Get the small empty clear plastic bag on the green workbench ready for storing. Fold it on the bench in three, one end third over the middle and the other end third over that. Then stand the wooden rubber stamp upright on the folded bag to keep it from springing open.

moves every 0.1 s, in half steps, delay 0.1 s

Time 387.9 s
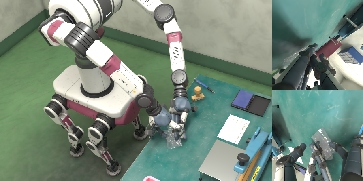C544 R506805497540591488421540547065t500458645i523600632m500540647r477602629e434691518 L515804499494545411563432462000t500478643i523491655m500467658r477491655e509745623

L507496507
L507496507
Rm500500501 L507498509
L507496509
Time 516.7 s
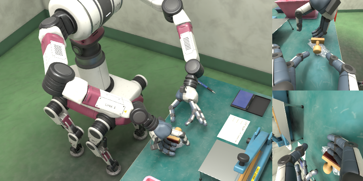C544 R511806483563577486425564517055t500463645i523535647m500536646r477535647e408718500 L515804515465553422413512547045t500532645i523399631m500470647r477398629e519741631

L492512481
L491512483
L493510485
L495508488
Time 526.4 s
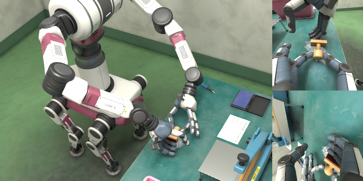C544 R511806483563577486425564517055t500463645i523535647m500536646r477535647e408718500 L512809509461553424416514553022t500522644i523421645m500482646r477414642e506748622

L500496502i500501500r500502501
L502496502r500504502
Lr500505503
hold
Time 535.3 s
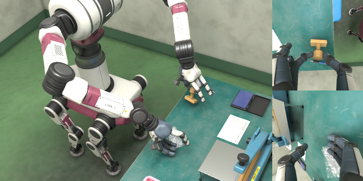C544 R511806483563577486425564517055t500463645i523535647m500536646r477535647e408718500 L532795552515599504434507575022t500522644i523422645m500482646r477420645e517716627

L503506516522506478500e474508474
L503506516522506476500e474512476
L503506516522506476500e472510474
L503506514520506478500e474508476
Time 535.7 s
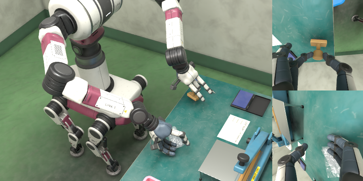C544 R511805483563577486425564517055t500463645i523535647m500536646r477535647e408718500 L534796556532593519439506579022t500522644i523422645m500482646r477420645e512717622

L503504512515504483500e481510482
L501502508511504489500e489510489
L502500504507502493500
hold
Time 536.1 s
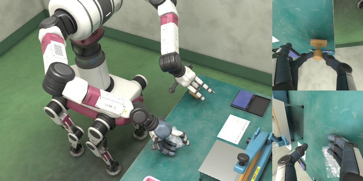C544 R511806483563577486425564517055t500463645i523535647m500536646r477535647e408718500 L534797559543586527442504581022t500522644i523422645m500482646r477420645e508719618

hold
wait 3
L500502500
L500506500e504512502
L500510500e506518504
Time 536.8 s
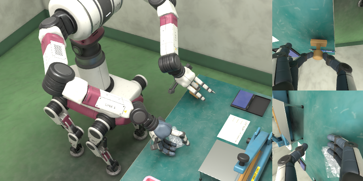C544 R511806483563577486425564517055t500463645i523535647m500536646r477535647e408718500 L534797559544586527442504581022t500522644i523422645m500482646r477420645e507719618

L500514502e504518502
L500510500e502512500
L498508500
L500506500
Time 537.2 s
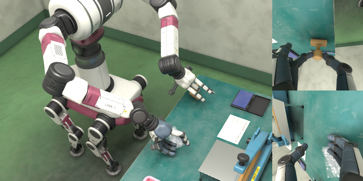C544 R511805483563577486425564517055t500463645i523535647m500536646r477535647e408718500 L534799559544586527442504581022t500522644i523422645m500482646r477420645e508723618

L500504500
hold
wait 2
Lt500492497m500512496
Lt500501500m500501500
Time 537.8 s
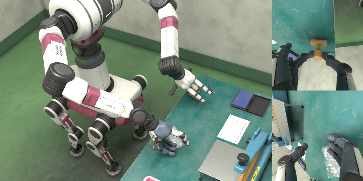C544 R511806483563577486425564517055t500463645i523535647m500536646r477535647e408718500 L534800559544586527442504581022t500522644i523422645m500482646r477420645e508723618

Lt500502500m500499500
Lt500503500m500498500
Lt500503500m500497500
Lt500508500i500493497m500491500r500494496
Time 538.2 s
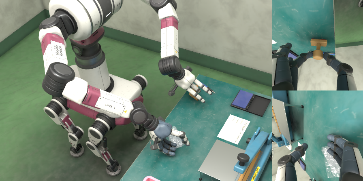C544 R511806483563577486425564517055t500463645i523535647m500536646r477535647e408718500 L534800559544586527442504581027t500524644i523422645m500480646r477420645e508723618

Lt500510500i500484491m500488500r500488493
Li500484491m500490500r500486492
Li500487491m500494500r500487491
Li500490492m500497500r500492494
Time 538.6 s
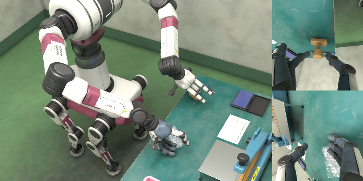C544 R511806483563577486425564517055t500463645i523535647m500536646r477535647e408718500 L534800559544586527442504581046t500533644i523409638m500469646r477409638e508723618

Li500492494r500492493
hold
Lr500496496
Li500499499r500496496
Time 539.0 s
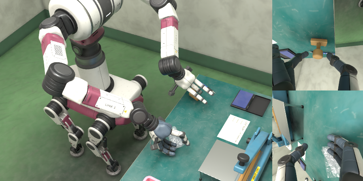C544 R511806483563577486425564517055t500463645i523535647m500536646r477535647e408718500 L534800559544586527442504581051t500535644i523398630m500466646r477401632e508723618

hold
Lr500496496
hold
L500500500498500504500
L502498500495500508500
L504496502491498515500r500496496
L504496504486498523500
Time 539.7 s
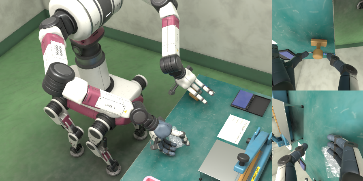C544 R511806483563577486425564517055t500463645i523535647m500536646r477535647e408718500 L534800559540588525442504581051t500535644i523398629m500466646r477402633e509723619

L504494502482498529500
L504492502479498530500r500496496
L504492504479498530500
L504494504481498531500
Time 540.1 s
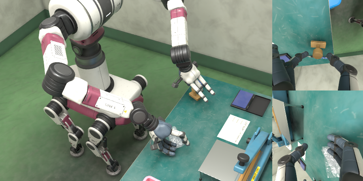C544 R511806483563577486425564517055t500463645i523535647m500536646r477535647e408718500 L534799559521597513440502580051t500535644i523398629m500466646r477402633e517721627

L506494504481498533500e536516547
L504496502479498532500r500496496
L504498504477500530500
L506500503478500528500
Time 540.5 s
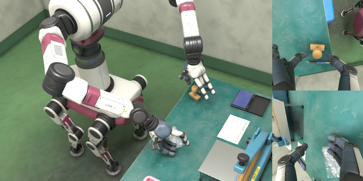C544 R511806483563577486425564517055t500463645i523535647m500536646r477535647e408718500 L535798560498600499439500579051t500535644i523398629m500466646r477402633e525723636

L506502504477500530500
L506502504477500530500r500496496
L504502504477502530500
L504502502478502528500e511542533
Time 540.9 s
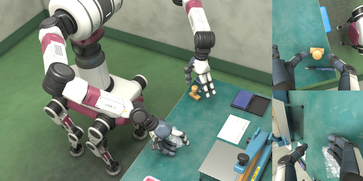C544 R511806483563577486425564517055t500463645i523535647m500536646r477535647e408718500 L535798560477596483439500579051t500535644i523398629m500466646r477402634e531728646

L504502502478500528500
L504504504477500530500r500496496
L508504505477500530500
L506506504477500530500
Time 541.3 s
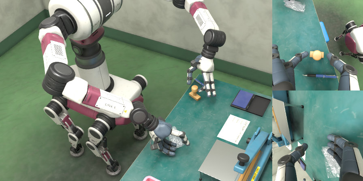C544 R511805483563577486425564517055t500463645i523535647m500536646r477535647e408718500 L536798561457584468440500580051t500535644i523398629m500466646r477403634e533736652

L508506505478500528500
L507508507478500528500r500496497
L507508507478500528500
L508508505480500528500
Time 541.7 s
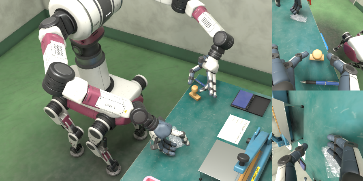C544 R511805483563577486425564517055t500463645i523535647m500536646r477535647e408718500 L537799561441567455440500580051t500535644i523398629m500466646r477402633e532744655

L506508504482500525500r500496496
L504506502486500519500
L500504502493500511500r500496497
L500500500r500497498
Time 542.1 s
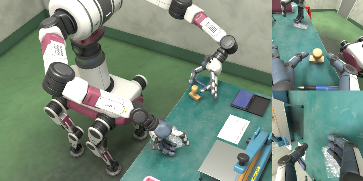C544 R511805483563577486425564517055t500463645i523535647m500536646r477535647e408718500 L538800562431551448440500580051t500535644i523398629m500466646r477401632e528751652

Lr500497497
L500500500
L500502500500500500500r500498498
hold
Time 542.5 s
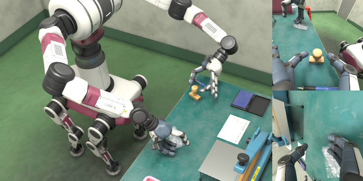C544 R511806483563577486425564517055t500463645i523535647m500536646r477535647e408718500 L538800562431550448440500580051t500535644i523398629m500466646r477400631e528751651

hold
L498500500t500496500m500505500r500498498
L496502498
L494504496m500505500
L493506493m500504499
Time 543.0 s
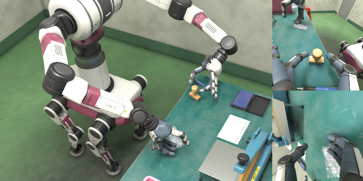C544 R511805483563577486425564517055t500463645i523535647m500536646r477535647e408718500 L538800562431550448440500580046t500533644i523398629m500469646r477400631e528751651

L494504496t500492499i500504503m500512497r500500499
L496504496t500499500i500500501m500503500r500497497
L498502498t500493499i500503502m500509498r500499499
Lt500501501i500497498m500494502r500496496
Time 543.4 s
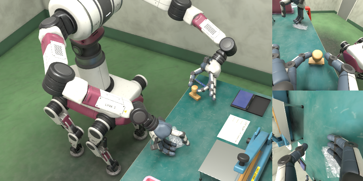C544 R511806483563577486425564517055t500463645i523535647m500536646r477535647e408718500 L536801561431550448440500580033t500528644i523400631m500478645r477402633e527752650

Lt500502501
hold
Lt500497500m500504500r500495496
Lt500495500m500505500
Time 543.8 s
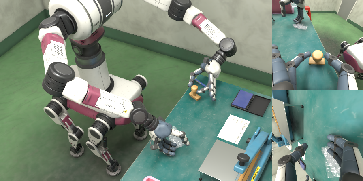C544 R511806483563577486425564517055t500463645i523535647m500536646r477535647e408718500 L536801561431550448440500580038t500529645i523397629m500473647r477402633e527752650

Lm500505500
Lt500495500m500505500
Lt500495500m500505500
Lt500495500m500505500
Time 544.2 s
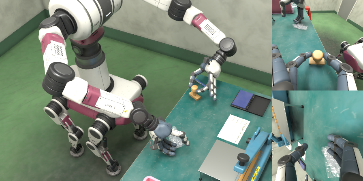C544 R511806483563577486425564517055t500463645i523535647m500536646r477535647e408718500 L536801561431550448440500580028t500524645i523397629m500478647r477399630e527752650

Lt500497499i500501501m500506498
Lt500491497i500503503m500516494r500502501
Lt500485494i500506505m500524489r500505504
Lt500484494i500508506m500525489r500507506
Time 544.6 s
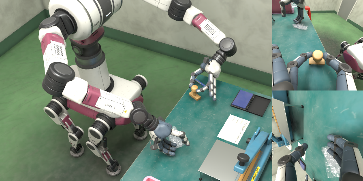C544 R511806483563577486425564517055t500463645i523535647m500536646r477535647e408718500 L536801561431550448440500580024t500522645i523399630m500481646r477401632e527752650

Lt500483493i500506505m500525489r500506504
Lt500483494i500506505r500504503
Li500507505r500503502
Li500505504r500505503
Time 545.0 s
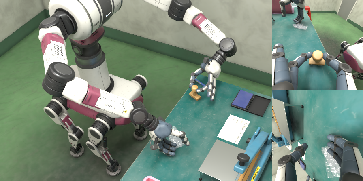C544 R511806483563577486425564517055t500463645i523535647m500536646r477535647e408718500 L536801561431550448440500580023t500521644i523407637m500481646r477408638e527752650

Li500503502r500503502
Li500503502r500503502
L500496500r500503502
L500494500r500502501
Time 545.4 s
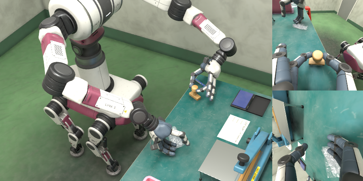C544 R511806483563577486425564517055t500463645i523535647m500536646r477535647e408718500 L536801561431550448440500580023t500521644i523412640m500481646r477413641e527752650

L500490500
L500486500
L500482500r500502501
L500484500
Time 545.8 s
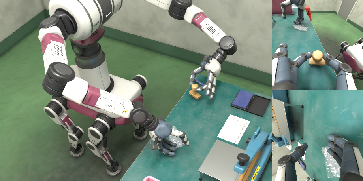C544 R511806483563577486425564517055t500463645i523535647m500536646r477535647e408718500 L536799561431550448439500580023t500521644i523413641m500481646r477414642e528751652

L500488500
L500492500r500502501e500504504
L500494500
hold
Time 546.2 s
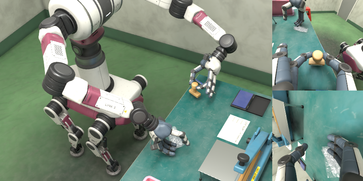C544 R511806483563577486425564517055t500463645i523535647m500536646r477535647e408718500 L536796561431550448440500580023t500521644i523413641m500481646r477417643e529750653

Lr500502501
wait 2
L496500496500498500500
L493498491500496500500
L485494485500494500500
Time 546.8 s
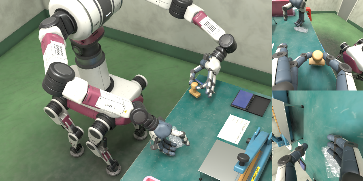C544 R511806483563577486425564517055t500463645i523535647m500536646r477535647e408718500 L536796560432550447439500579023t500521644i523413641m500481646r477419644e529751653

L480492476500490500500
L474490470500486500500
L473490466500484500500
L471488463498482500500
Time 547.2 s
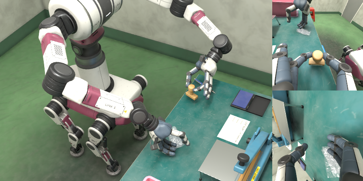C544 R511806483563577486425564517055t500463645i523535647m500536646r477535647e408718500 L531794555436550442433500574023t500521644i523413641m500481646r477419644e530751656

L469488463498482500500
L469488463500482500500e501506508
L469488461500484500500
L469488461500484500500
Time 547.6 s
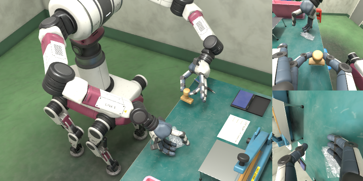C544 R511805483563577486425564517055t500463645i523535647m500536646r477535647e408718500 L525792546444550434424500565023t500521644i523413641m500481646r477419644e531752659

L469488463500482500500
L469488463498482500500
L469490463498484500500
L471492463500486500500
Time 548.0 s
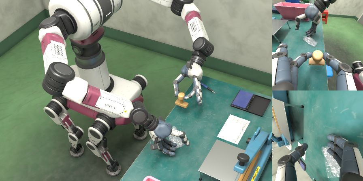C544 R511805483563577486425564517055t500463645i523535647m500536646r477535647e408718500 L519790538453550427416500555023t500521644i523413641m500481646r477419644e531750658

L473492464500486500500
L475494462500486500500e496490478
L475496462500486500500e494490475
L475496462500486500500
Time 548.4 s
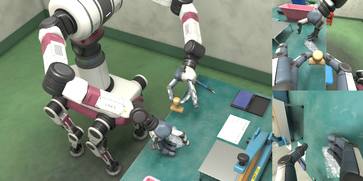C544 R511806483563577486425564517055t500463645i523535647m500536646r477535647e408718500 L513788530461550423411500546023t500521644i523413641m500481646r477419644e531747654

L475494462500486500500
L475496464500486500500
L475498464500486500500
L479498464500488500500
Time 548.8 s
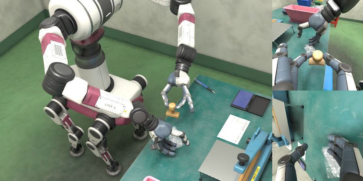C544 R511805483563577486425564517055t500463645i523535647m500536646r477535647e408718500 L508787522468550419407500536023t500521644i523413641m500481646r477419644e529742647

L483496464500488500500
L487498467500490500500
L491498469500492500500
L496502472500492500500e482492472
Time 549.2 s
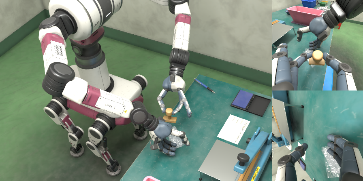C544 R511805483563577486425564517055t500463645i523535647m500536646r477535647e408718500 L504787514475550417404500529023t500521644i523413641m500481646r477419644e526736640

L500502472500494498500
L502502476500494500500
L502502478
L504504482500496500500
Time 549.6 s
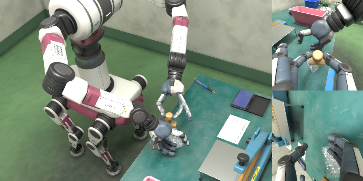C544 R511806483563577486425564517055t500463645i523535647m500536646r477535647e408718500 L504787509478550416403500525023t500521644i523413641m500481646r477419644e522735634

L501506486
L503506488500496498500
L503504490
L501502494
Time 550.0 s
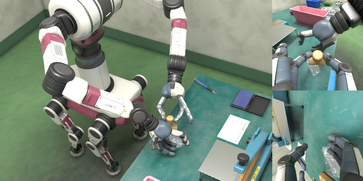C544 R511806483563577486425564517055t500463645i523535647m500536646r477535647e408718500 L505788506481550416403500523023t500521644i523413641m500481646r477419644e520736631

L500502496
hold
hold
hold
Le500496500
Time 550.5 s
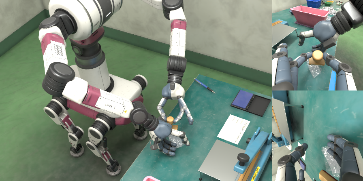C544 R511806483563577486425564517055t500463645i523535647m500536646r477535647e408718500 L505789505481550416403500522023t500521644i523413641m500481646r477419644e519736630

Le499482494
Le497470490
L500500500e495470490
Le495476492
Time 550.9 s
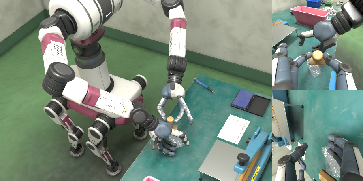C544 R511806483563577486425564517055t500463645i523535647m500536646r477535647e408718500 L505789505481550416403500522023t500521644i523413641m500481646r477419644e519733629

Le495478492
Le497480492
Le497484494
Le495486494
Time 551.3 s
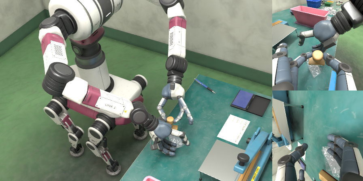C544 R511806483563577486425564517055t500463645i523535647m500536646r477535647e408718500 L505789505481550416403500522023t500521644i523413641m500481646r477419644e518728627

Le495486494
Le495488494
Le496488496
hold
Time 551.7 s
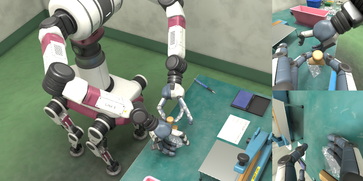C544 R511806483563577486425564517055t500463645i523535647m500536646r477535647e408718500 L505789505481550416403500522023t500521644i523413641m500481646r477419644e517726626

L500502500500498500500
L502504498500494502500
L502506498500492502500
L502508498500492500500
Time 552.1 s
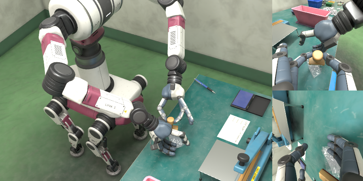C544 R511806483563577486425564517055t500463645i523535647m500536646r477535647e408718500 L505789505483550415402500520023t500521644i523413641m500481646r477419644e516725626

L502508498500492500500
L502508496500490500500
L502508496500488500500
L502508498500488500500
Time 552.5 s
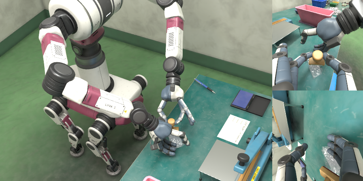C544 R511806483563577486425564517055t500463645i523535647m500536646r477535647e408718500 L506791504488550414401500513023t500521644i523413641m500481646r477419644e515725625

L502508498500490498500
L502508498500490498500
L502506498500490500500
L502506498500490500500e496502496
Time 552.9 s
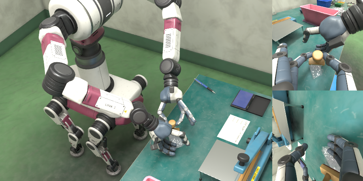C544 R511806483563577486425564517055t500463645i523535647m500536646r477535647e408718500 L506793504496550414400500505023t500521644i523413641m500481646r477419644e513723623

L502506498500490500500e494502496
L500506498500492500500
L500502500500494500500
hold
